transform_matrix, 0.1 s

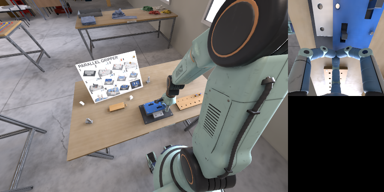R 313 -72 52, 1 1 -100, 88 -47 0, 3, tips 0 -9 132, 8 5 133, -9 5 133. Base. Camera 41 187 658, 55 -19 -81, -32 -95 0
matrix: 0.471 0.882 0.006 0.313 0.882 -0.471 0.006 -0.072 0.008 0.003 -1.000 0.052; gripper: 0.003; thumb: 0.000 -0.009 0.132; index: 0.008 0.005 0.133; middle: -0.009 0.005 0.133
base: 0.000 0.000 0.000

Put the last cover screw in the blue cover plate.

matrix: 0.471 0.882 0.007 0.312 0.882 -0.471 0.006 -0.073 0.008 0.003 -1.000 0.050; gripper: 0.000; thumb: 0.000 -0.006 0.130; index: 0.004 0.002 0.129; middle: -0.004 0.002 0.129
